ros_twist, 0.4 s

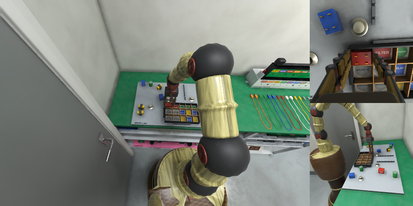R 546 -19 917, 0 0 -100, -22 -98 0, 53. Base. Camera 47 180 1736, 53 -9 -84, -16 -99 0

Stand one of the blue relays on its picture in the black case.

twist: {linear: {x: 0.006, y: 0.005, z: 0.051}, angular: {x: 0.00, y: 0.00, z: 0.00}}
gripper: {position: 0.053}
cmd_vel: {linear: {x: 0.000, y: 0.000}, angular: {z: 0.000}}
